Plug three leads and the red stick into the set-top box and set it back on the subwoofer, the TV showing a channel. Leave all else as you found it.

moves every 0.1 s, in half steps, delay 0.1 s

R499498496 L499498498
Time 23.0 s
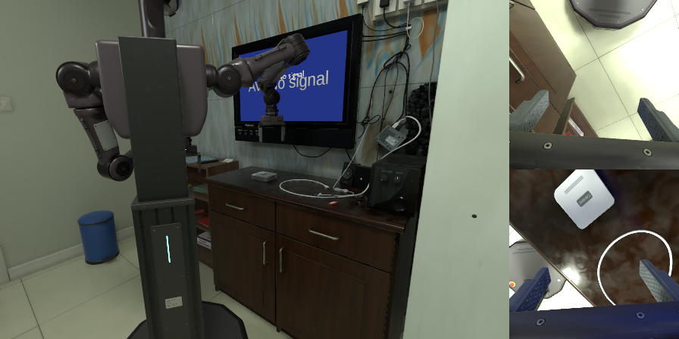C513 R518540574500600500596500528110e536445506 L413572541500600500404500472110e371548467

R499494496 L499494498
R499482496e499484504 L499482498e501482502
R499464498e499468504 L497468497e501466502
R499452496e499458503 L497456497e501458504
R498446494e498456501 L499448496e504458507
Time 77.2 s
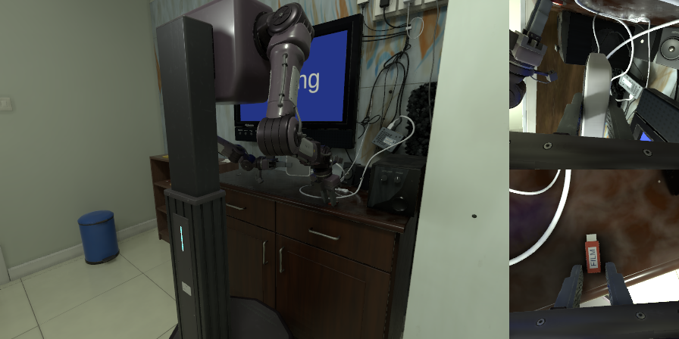C513 R571594486528594519556500417027e512517400 L540562531594500465535509593027e414513539

hold
R499500498
hold
R499498498500500500472
hold
hold
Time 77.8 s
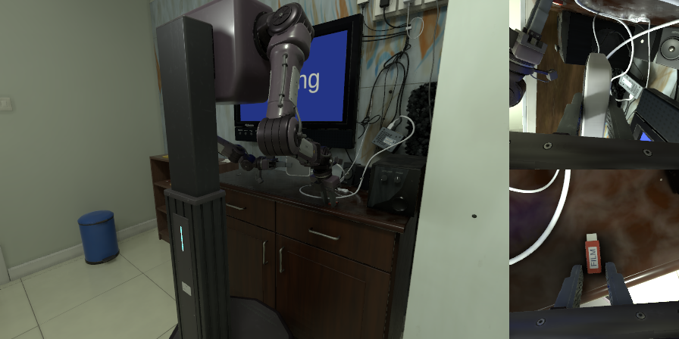C513 R571594486528594519556500417027e512517400 L540562531594500465535509593027e414513539

hold
hold
hold
hold
R499490498
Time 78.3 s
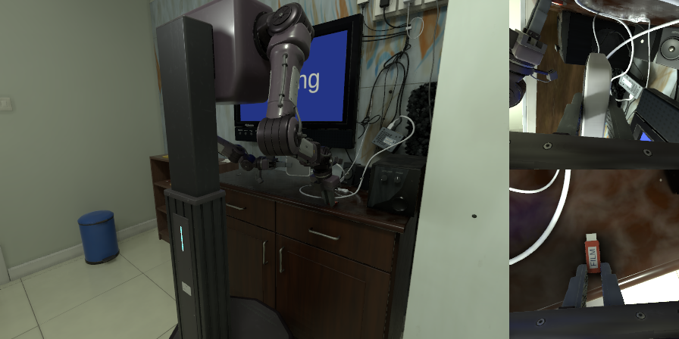C513 R571594486528594519556500417015e512517400 L540562531594500465535509593027e414513539

R499478498
R499460503504494499500
R500448506505482496500
R502452512510464491500
R502462520514446485500
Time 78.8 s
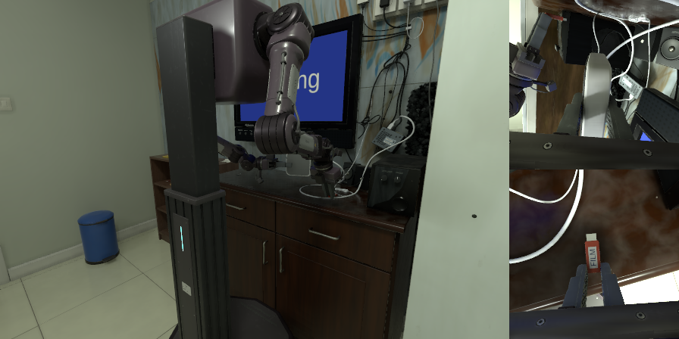C513 R571585487528593525564501423015e510516398 L540562531594500465535509593027e414513539

R502470525516436478500
R500474527519432473500
R500476527520432470500
R502474527520434466500
R500474525521438462500
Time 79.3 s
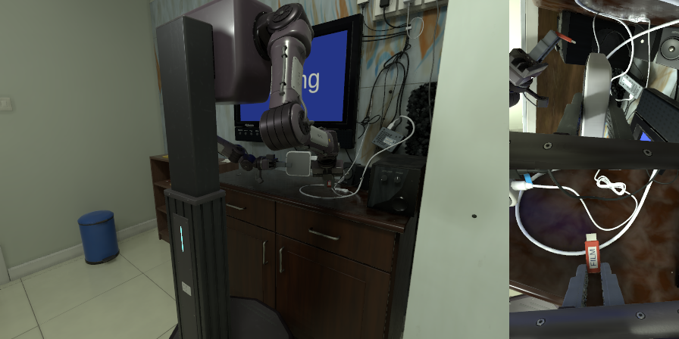C513 R572576495523577559597485481015e517510387 L540562531594500465535509593027e414513539

R500474525522442457500
R500472525525444454500
R500472525526448450500
R500472525525452448500
R499470523526454445500
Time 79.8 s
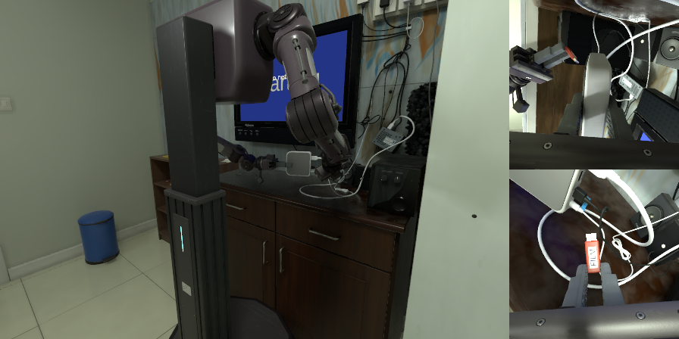C513 R572570502516555582583448519015e527506382 L540562531594500465535509593027e414513539

R501468523529458440500
R499470523530464438500
R499470521530468438500
R499470521531472439500
R500474527529480446500
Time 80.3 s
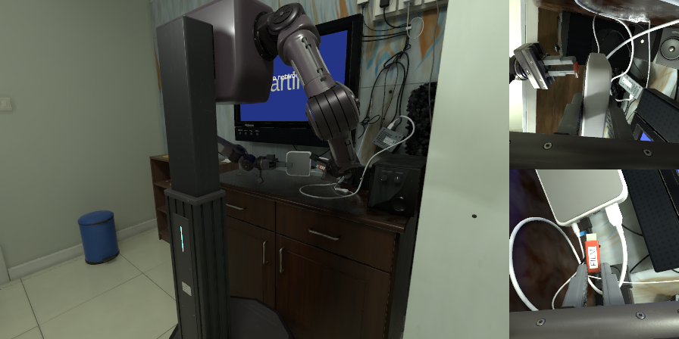C513 R573562508506523597531407520015e537505382 L540562531594500465535509593027e414513539

R499480534522486457500
R496488539513492475500
R493496538505496490500
R492500526
R492500513
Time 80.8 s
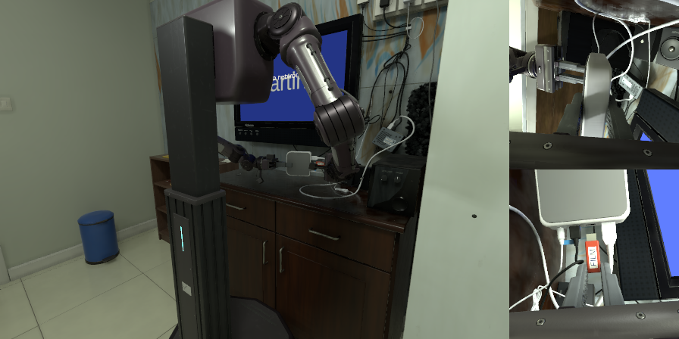C513 R572559518500508600503400508015e543509390 L540562531594500465535509593027e414513539

hold
R496498501
hold
R497500499
hold
R496498499499500498500
hold
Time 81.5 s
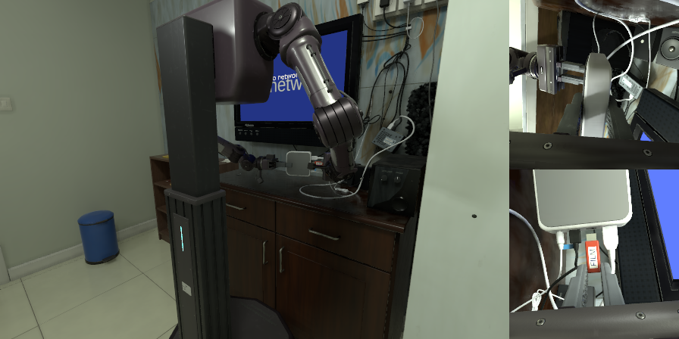C513 R571559519500508600503400508015e543510391 L540562531594500465535509593027e414513539

R496498499
hold
hold
hold
R496498501
R492498502
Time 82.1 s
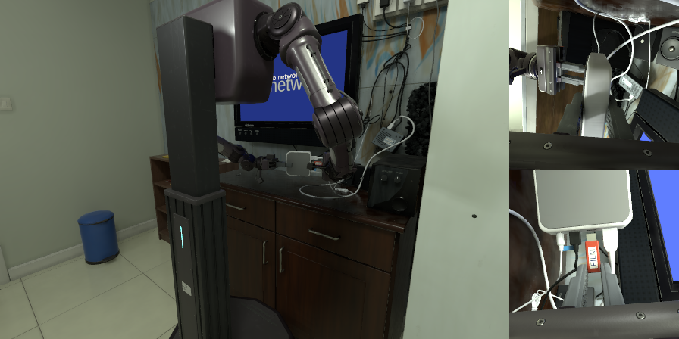C513 R571559520500508600502400508015e543510391 L540562531594500465535509593027e414513539

R491498505
R489498506
R489498504
R484498503
R482498504500498500500
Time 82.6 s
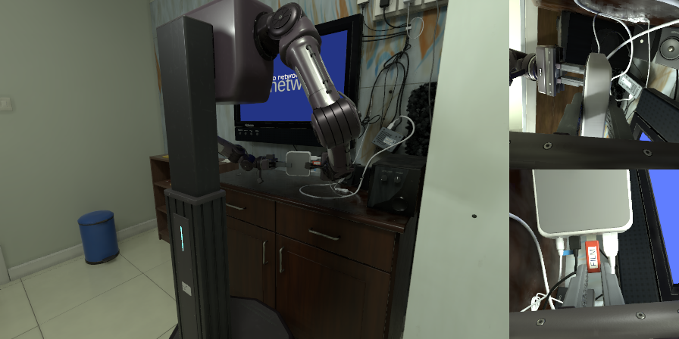C513 R569559521501509600502400508015e542510392 L539562532594500466534509593027e413513539

R480498504500496500500
R480498504
hold
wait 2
R478498505501494502500
R473498509501492502500
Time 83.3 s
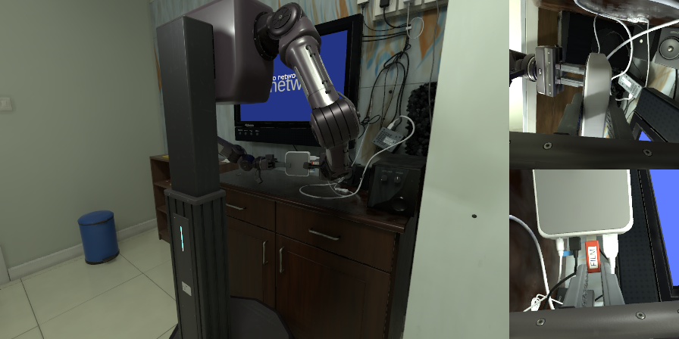C513 R568559521502509600501400509015e541511391 L539563532594499466534509593027e413512539

R473498509
L510494491
hold
hold
R471498507
R463498510501492502500e495506510
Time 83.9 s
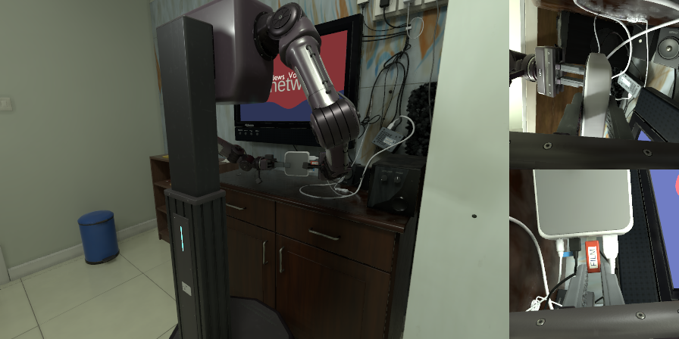C513 R567559522501509600501400509015e541511392 L538563532594499466534509594027e412512539

R458498514501488502500e497506511
R456500514
hold
R466498507501490504500
R466498507
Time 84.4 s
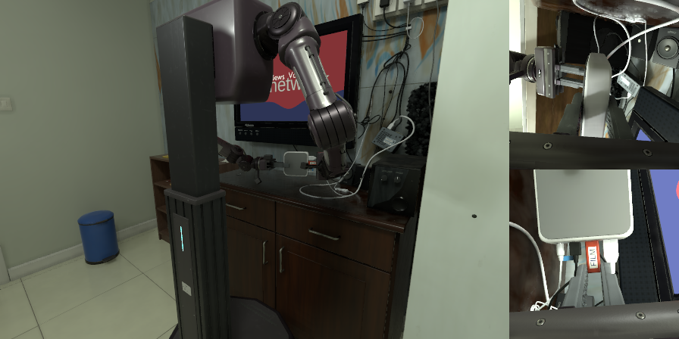C513 R565559523500509600500400509015e540511393 L537563533594499466534509594027e412512539

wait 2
R484498501501494504500
R500498494501498504500
R510498491501500504500
R513498489501500502500
R510498492
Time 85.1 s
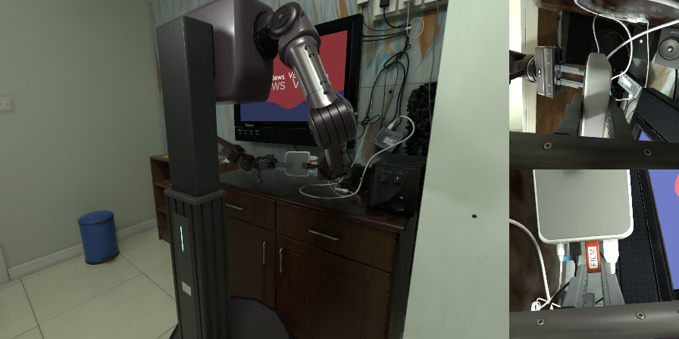C513 R567559522500509600502400509015e540511392 L539562532594500466534509594027e413512539

hold
R503498497500502500500
R501498497
R501498497500502500510
R501500497500502500506
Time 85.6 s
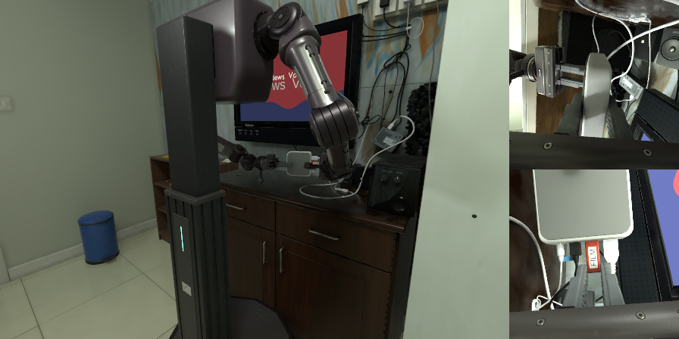C513 R568559521500509600502400509015e541510392 L540562531594500465535509593027e414513539

hold
hold
hold
R501498497499500498500
hold
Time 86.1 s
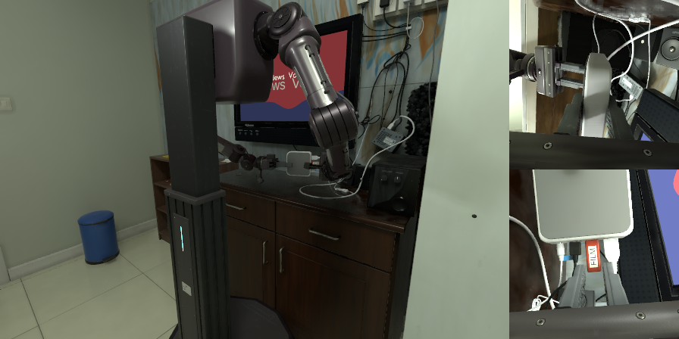C513 R568559521500509600502400509021e541511392 L540562531594500465535509593027e414513539

R500498494
R498498486
R493496473
R488498458499500503500
R484506438496496508500
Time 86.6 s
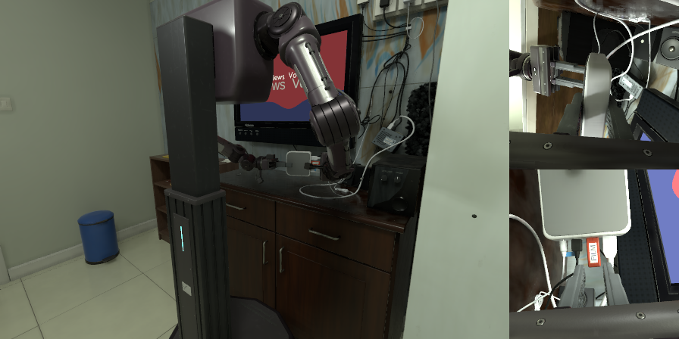C513 R567559515500509600503400509021e540508387 L540562531594500465535509593027e414512539

R481516422491492511500
R477528409485490518500 L501496497504498499500
R471540398481486525500 L503494497510496499500
R467546393480484528500 L507490496520494498500
R467548393475486527500 L511488496531490498500
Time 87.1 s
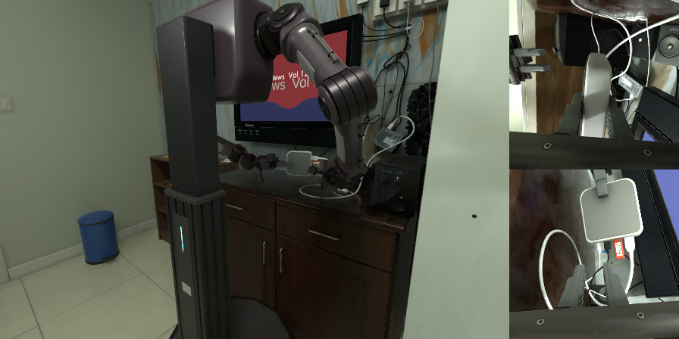C513 R562566492488521597517404523021e542497377 L540562531595502467533503595027e413512539

R467548393473486528500 L515484495543488496500
R467548393473486528500 L516482493549486497500
R467548393473488526500 L519480494554484497500
R467548393471490526500 L519478494556482497500
R469546399472490524500 L519476494556484497500
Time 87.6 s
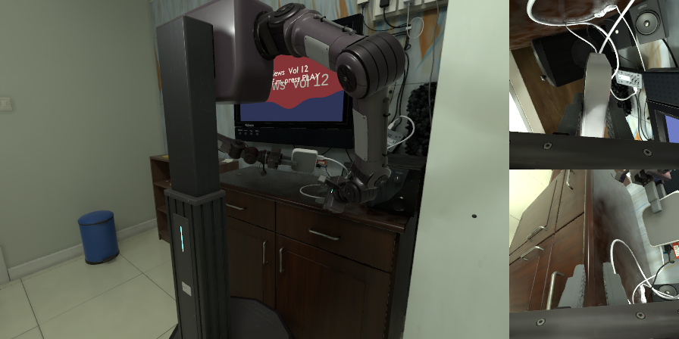C513 R553580462469540586536421549021e549484371 L546558530598513484520460589027e410512538

R472540408473492521500 L521476493556484497500
R477528430480494515500 L521476493556484497500
R485518454486496509500 L517476494556484497500
R491508480 L517476494556484497500
R496502495498498501500 L519474494555482495500
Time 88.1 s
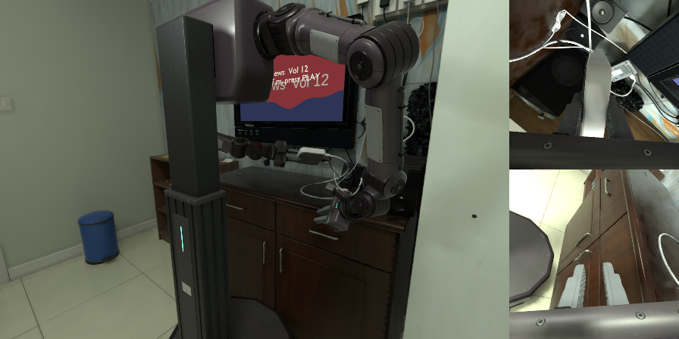C513 R548589442458550576544439565021e554480371 L552551528599514510506416553027e413516532

L519474494555482495500
L516474493554484497500
L515476493548486499500
L511478496541488497500
L508484498530492496500
